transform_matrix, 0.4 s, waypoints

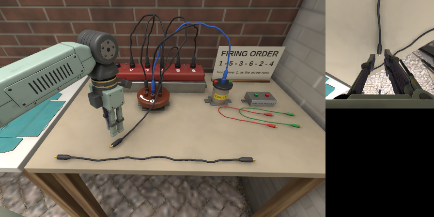R 583 184 935, -9 3 -100, -58 -81 3, 24. Base. Camera 241 5 1308, 76 4 -64, 6 -100 0
matrix: 0.809 -0.581 -0.093 0.583 -0.581 -0.814 0.031 0.184 -0.094 0.029 -0.995 0.935; gripper: 0.024
base: 0.000 0.000 0.000

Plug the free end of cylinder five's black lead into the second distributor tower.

matrix: 0.812 -0.577 -0.087 0.584 -0.574 -0.817 0.059 0.191 -0.105 0.003 -0.994 0.934
